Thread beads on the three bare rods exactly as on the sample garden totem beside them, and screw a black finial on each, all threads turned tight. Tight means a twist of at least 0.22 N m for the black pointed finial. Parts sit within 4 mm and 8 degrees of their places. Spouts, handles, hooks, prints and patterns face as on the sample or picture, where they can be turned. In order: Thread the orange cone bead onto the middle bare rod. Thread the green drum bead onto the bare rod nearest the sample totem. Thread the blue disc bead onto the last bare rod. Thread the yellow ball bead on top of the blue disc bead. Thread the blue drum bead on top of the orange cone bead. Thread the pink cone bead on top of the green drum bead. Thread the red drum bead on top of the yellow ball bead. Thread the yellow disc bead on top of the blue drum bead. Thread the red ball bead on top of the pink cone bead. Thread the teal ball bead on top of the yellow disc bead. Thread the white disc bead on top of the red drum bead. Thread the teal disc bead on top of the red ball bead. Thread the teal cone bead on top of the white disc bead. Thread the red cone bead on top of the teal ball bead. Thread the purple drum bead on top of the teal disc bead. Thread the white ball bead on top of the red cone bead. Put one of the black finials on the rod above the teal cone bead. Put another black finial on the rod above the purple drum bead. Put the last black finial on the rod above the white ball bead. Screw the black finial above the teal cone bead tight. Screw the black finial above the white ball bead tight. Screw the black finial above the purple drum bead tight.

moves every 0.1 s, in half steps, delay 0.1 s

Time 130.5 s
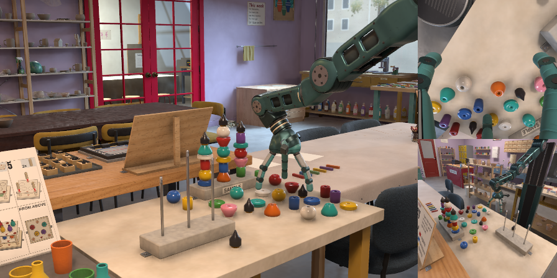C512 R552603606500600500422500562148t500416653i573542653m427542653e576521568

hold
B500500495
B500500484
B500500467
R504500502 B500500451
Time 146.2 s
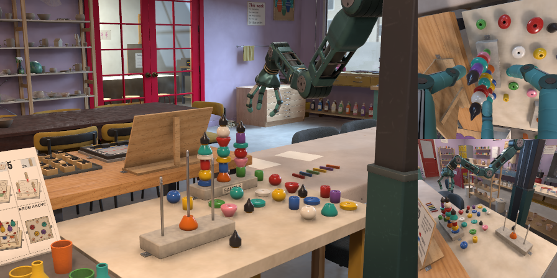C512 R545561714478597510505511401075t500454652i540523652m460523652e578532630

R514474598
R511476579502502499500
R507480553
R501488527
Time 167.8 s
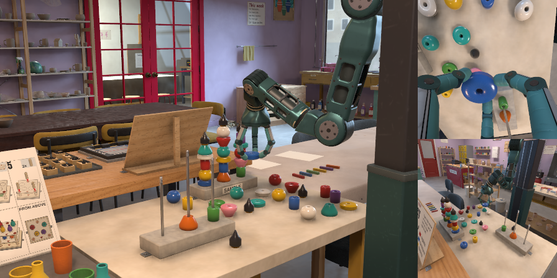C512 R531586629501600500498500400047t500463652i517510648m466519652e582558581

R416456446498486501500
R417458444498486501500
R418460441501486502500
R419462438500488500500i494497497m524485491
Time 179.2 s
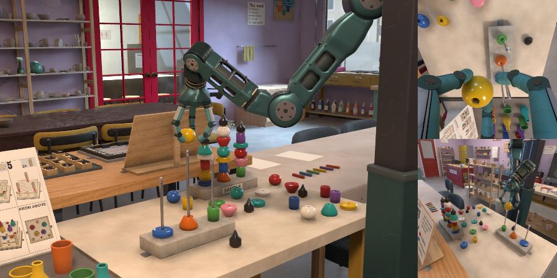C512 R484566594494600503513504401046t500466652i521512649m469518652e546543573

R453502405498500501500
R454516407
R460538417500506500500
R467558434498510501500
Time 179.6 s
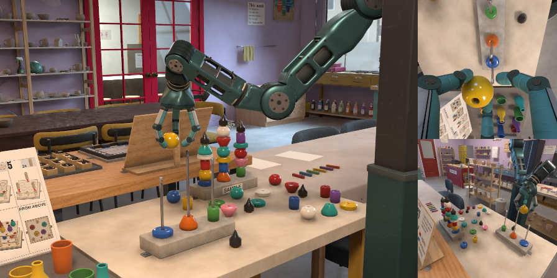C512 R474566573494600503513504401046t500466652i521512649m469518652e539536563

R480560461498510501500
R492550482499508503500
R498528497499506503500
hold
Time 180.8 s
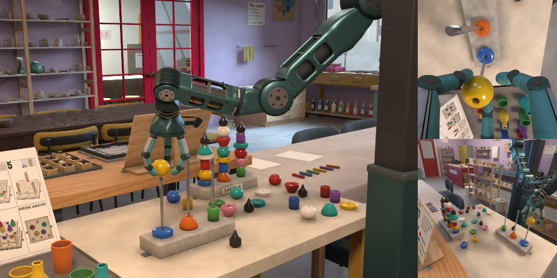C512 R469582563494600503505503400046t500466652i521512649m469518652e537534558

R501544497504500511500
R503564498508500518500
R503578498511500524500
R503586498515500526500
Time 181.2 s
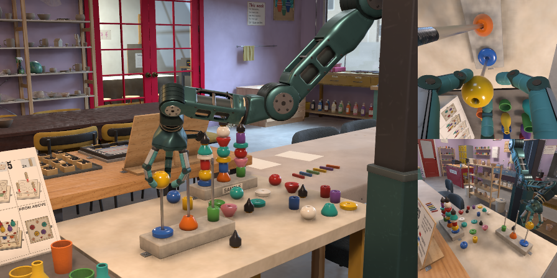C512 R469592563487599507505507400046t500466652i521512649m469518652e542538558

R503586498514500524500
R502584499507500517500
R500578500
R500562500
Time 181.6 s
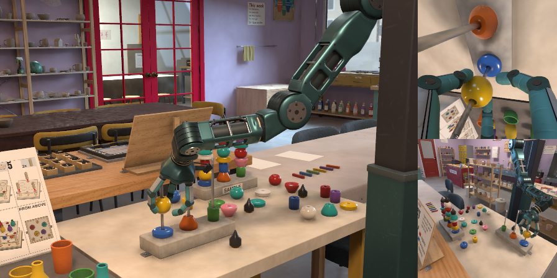C512 R469610563471595515503516401046t500466652i521512649m469518652e547542556

R500542500
R500520500
R500506500
hold
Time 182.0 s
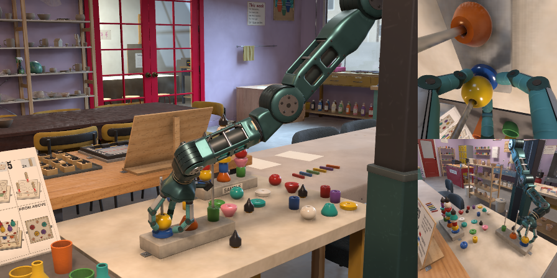C512 R469620563471594515503516401045t500466652i521512649m469518652e542538554

hold
R502500499t500506499m509495498
R505500497t500502499m503498499
R515496494500502500500t500499500m499500500
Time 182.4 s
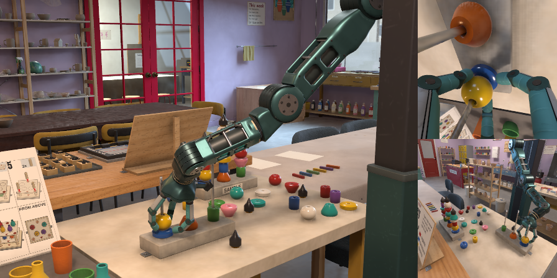C512 R469620563470594515503516401046t500466652i521512649m469518652e542538554

R531488489500506500500t500499500i501501500m499501500
R556478489500510500500t500498500i502501500m498501500
R579474494500514500500t500497500i503502500m498501500
R593476514499516498500t500494500i510506502m495503500
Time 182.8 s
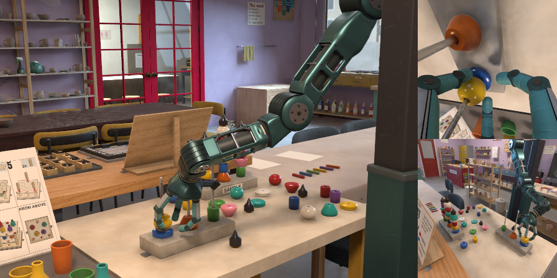C512 R476618561471594516499516401048t500464652i521512649m468519652e551544555

R596482535499514498500t500490500i515509503m492505500
R594490555498510497500t500492500i515508503m494504500
R587496568500508496500
R580500576500506496500i505503500
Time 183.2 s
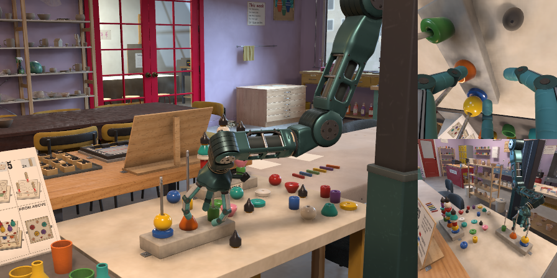C512 R496614567474595517489515402069t500455652i534520652m461522652e571555562

R575504579498506497500i503502500
R573506583498504497500
R571508584498504497500
R571508584498504497500
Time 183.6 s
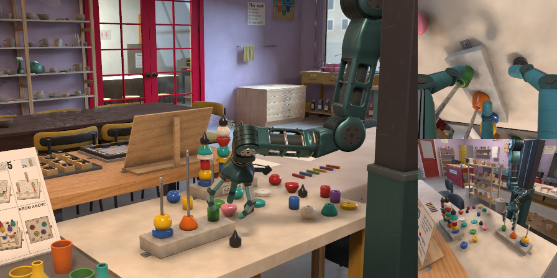C512 R512614585477596517486514402075t500454652i540523652m460523652e588559570

R571506584498504497500
R573506583
R574506582501504497500
R573506580501504497500
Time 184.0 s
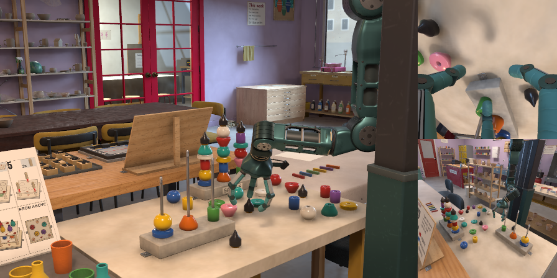C512 R528616603480597515484512402075t500454652i540523652m460523652e602560571

R572506581501504497500
R574506582502504499500
R574506582502504499500
R575508579502504499500
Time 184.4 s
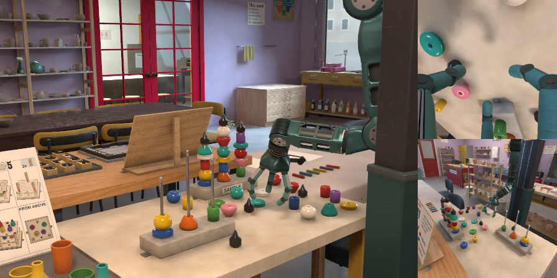C512 R544617620481597515482511402075t500454652i540523652m460523652e610559565

R575508579502504499500
R576510576502504499500
R572514574502504499500
R559518559502504499500
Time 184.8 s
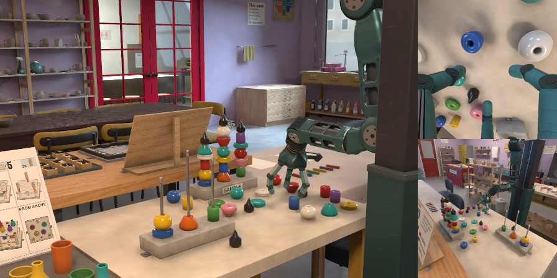C512 R560619637482597515479511403076t500454652i540523652m460523652e607559559

R541518539
R521510520502502499500
hold
R500500500
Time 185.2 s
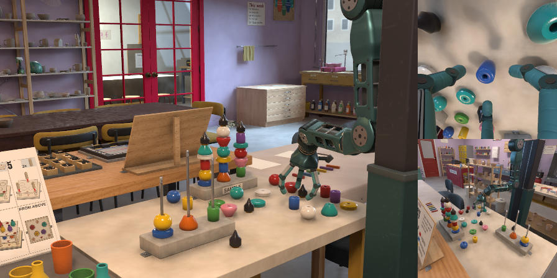C512 R569622646482597516477512403076t500454652i540523652m460523652e603559560

hold
hold
hold
R502524499t500505500i495497500m505497500
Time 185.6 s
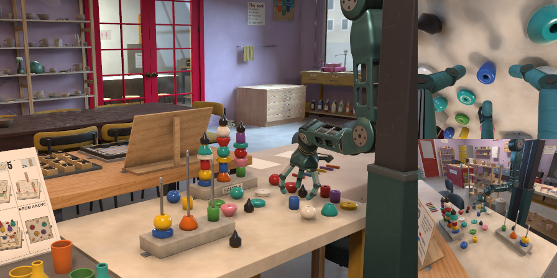C512 R569622646483597517477512404076t500454652i540523652m460523652e603559560

R503544501t500511500i490495500m509495500
R503544501t500512500i490494500m510494500
R501536502t500511500i490494500m510494500
R500524500t500511500i490494500m510494500
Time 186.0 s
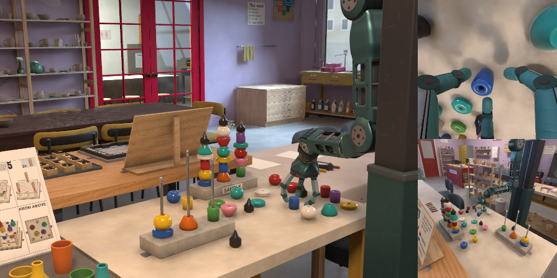C512 R570630646483597516477512403055t500465652i531518652m468518652e602559562

R500512500t500511500i490494500m510494500
Rt500511500i490494500m510494500
Rt500502499i498499499m503498499
R500498500t500507496i492495495m511494494
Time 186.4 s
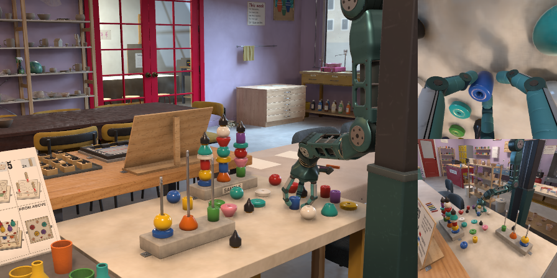C512 R570632647483597517477513404035t500474653i520512652m476514654e602559562

R499494498t500513493i486492491m519489489
R492474493500496500500t500517493i484491491m521488489
R483452487498492501500t500518493i488493494m520488490
R466432476500490500500i492495496
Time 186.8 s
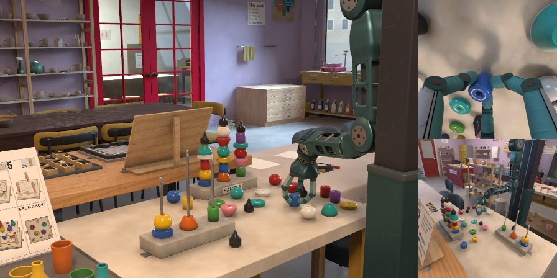C512 R569628646482597516479512403027t500474652i512507647m478513651e602559561

R451420466500488500500m520488490
R441418458500490500500m520488490
R437422453498492501500
R430426450498492501500
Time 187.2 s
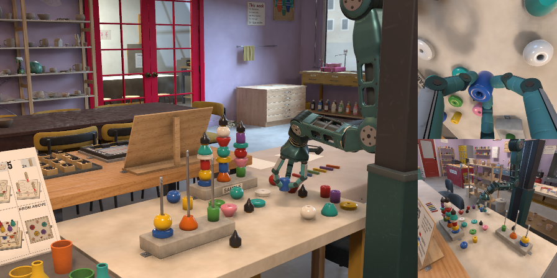C512 R558612638481597515486513402027t500474652i512507647m478513651e606559559

R427430449
R425432449498496501500
R424434447498494501500t500518492m520487490
R423436445500494500500m519487490
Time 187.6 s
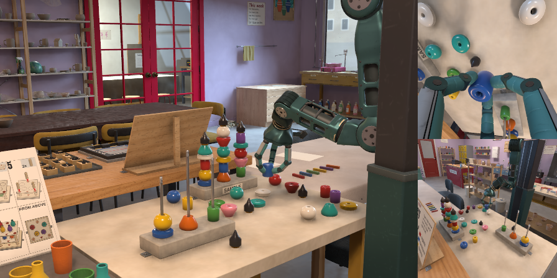C512 R543597626481597514490512401027t500474652i512507647m478513651e607559565

R422438443500494500500i493495496m519487490
R421442442498494501500i493495496m519487490
R420444440498492501500i493495496m519487490
R421446439498492501500i493494496m519486490
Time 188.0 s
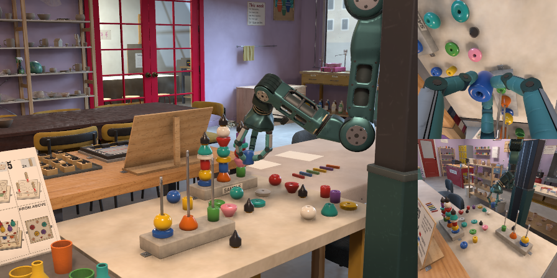C512 R526584614480597513494513401027t500474652i512507647m478513651e596560572

R421448439498492501500i493494496m519486490
R420450437499490498500i493494496m519486490
R422454436499490498500i493494496m519486490
R421456434498490501500i493494496m519486491
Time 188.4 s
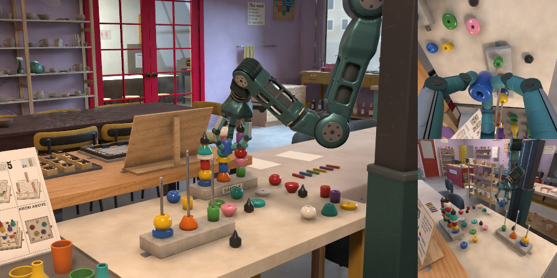C512 R509573600479597512501513401027t500474652i512507647m478513651e578558573

R419458435498490501500i493494496m518486491
R421462434498490501500i493494495m518486490
R424466435500490500500i493494496m519485490
R438482448500492500500t500513495i499497499m512489494
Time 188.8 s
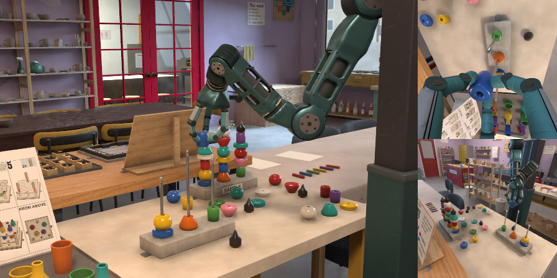C512 R492564586479597510508512401027t500474652i512507647m478513652e560551568

R456496463i499497499m512489494
R477502481499498503500t500515494i497496498m514487493
Rt500513495i498496499m512488494
Ri498496499m512488494
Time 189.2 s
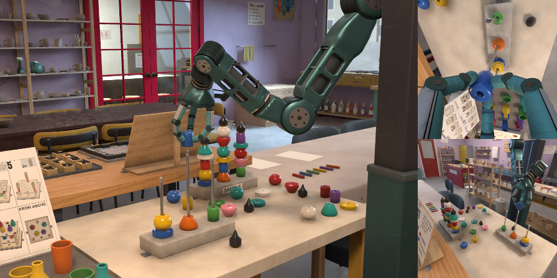C512 R484563579478597510511512401028t500474652i513507648m478513652e552547564

Ri498496499m512488494
Ri498496498m512488494
Ri498496498m512488494
R500504500t500510496i501498499m509490495
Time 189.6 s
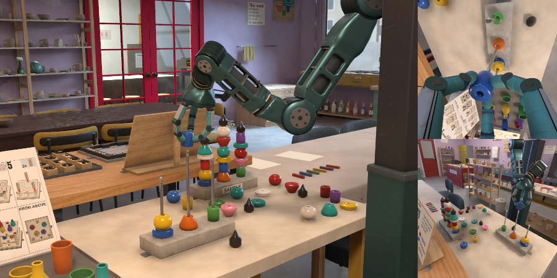C512 R484563579478597509511512401028t500474652i513507648m477513652e553547564

R503512501t500508497i503500501m507491497
R503518501t500507498i505500502m505492498
R501522502t500506498i505500502m504494498
R500532500501500502500i502501501m505494497
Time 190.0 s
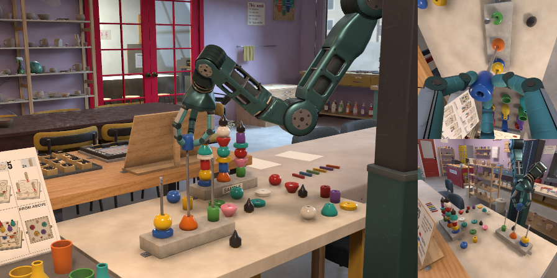C512 R485566579478597509511512401030t500474652i515509649m477513653e554548565

R502546499503500505500m505494497
R502560499503500510500t500505498i501501500m505494497
R502574499505500513500m505494498
R503582498506500515500m505494498
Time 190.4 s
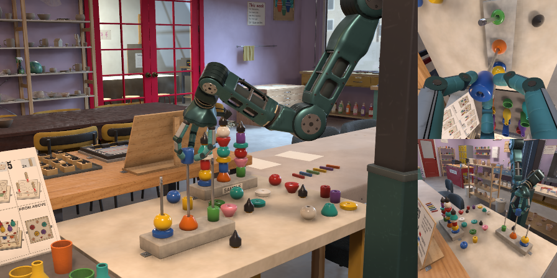C512 R484577579473596511510514402032t500474652i517510650m476514652e560551565

R504584500506500515500t500506498m506494497
R503584501504500511500i499500500m507493497
R500584500m507493497
R500580500m506494498
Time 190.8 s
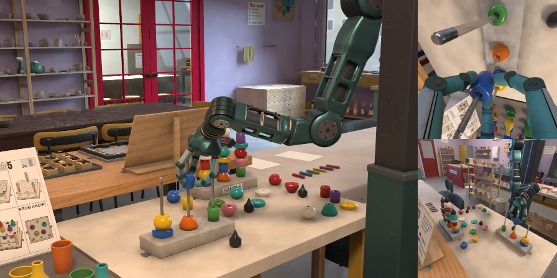C512 R485595579465592515509519402032t500474652i517510650m476514652e570555566

R502578499m506494498
R502568499m505494498
R500550500m506494497
R501530502m506494497
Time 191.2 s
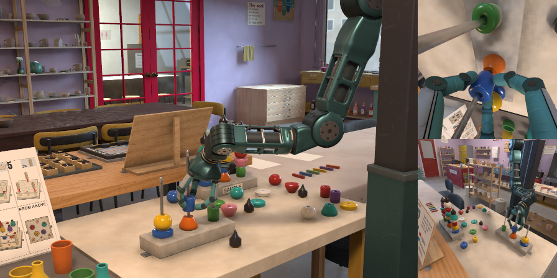C512 R485611579465592515509519402032t500474652i517510650m476514653e571556566

Rm506494497
Rm506494497
Rm506494497
Rm506494497
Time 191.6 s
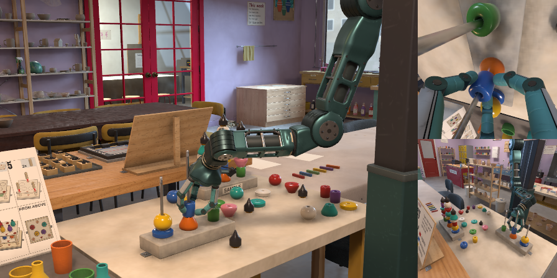C512 R485614579464592515509519402032t500474652i517510650m476514652e571556566

R502500499t500503499m503497499
Rt500499500m500500501
R510498494i501501500m499500500
R521494488t500498500i502501500m499501500
